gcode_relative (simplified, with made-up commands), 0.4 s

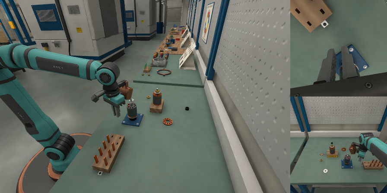R 452 157 125, 1 1 -100, -97 22 0, 12. Camera 829 -254 555, -38 76 -52, 90 43 -3

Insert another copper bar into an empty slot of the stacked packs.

G91 G1 X13.1 Y-78.8 Z-19.5 A-0.2 B0.3 C17.2 S11.8
